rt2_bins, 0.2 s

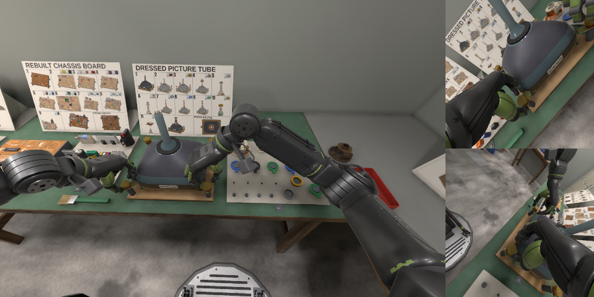R 365 63 99, 1 0 -100, -17 98 0, 32, tips 15 23 124, 24 70 125, 6 71 125, -10 40 66, -21 39 60. L 366 315 72, 1 0 -100, -95 31 -1, 33, tips 15 -23 124, 24 -70 125, 6 -71 125, -10 -40 66, -21 -39 60. Base. Head 2 47. Camera 101 5 524, 68 2 -73, 3 -100 0

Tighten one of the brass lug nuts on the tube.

0 128 128 116 128 128 128 169 128 128 128 128 128 128 128 128 128 128 128 128 128 128 128 128 128 128 128 128 128 168 128 128 128 128 128 128 128 128 128 128 128 128 128 128 128 128 128 128 128 128
